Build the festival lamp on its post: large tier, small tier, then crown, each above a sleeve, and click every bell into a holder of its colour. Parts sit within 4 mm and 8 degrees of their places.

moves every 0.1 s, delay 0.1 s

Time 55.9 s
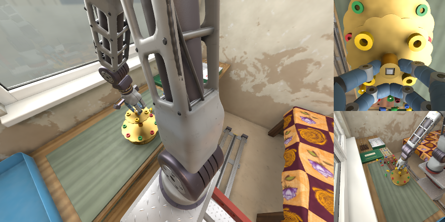C545 R463607358512597521416499554020t518483645i518519646m482505640r482496640e494471302 E447545

R500522500
R500515500
R500510500
hold
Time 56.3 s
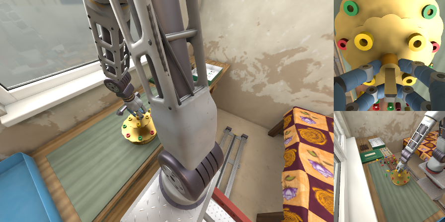C545 R463614358512597521416499554020t518483645i518519646m482505640r482496640e490473307 E447545

hold
R500500500
hold
hold
R500501500
R500502500
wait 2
R500500501t500521491i499468484m500479488r500521488
R500499502t501500500i500499500m500499500r500501500
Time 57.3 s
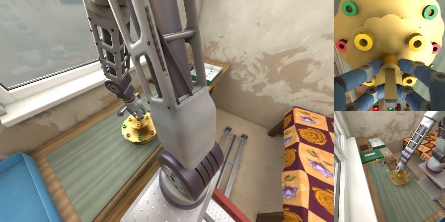C545 R463614358512597521416499553020t518483645i518519646m482505640r482496640e489473308 E447545

Rt500499500i500500501m500500501r500501500
Rm500500499r500500499
Rt499501499i500500499m500500499r500500499
Rt500500499i500500499m500500499r500500499
Rt500497499i500504499m500504500r500496500
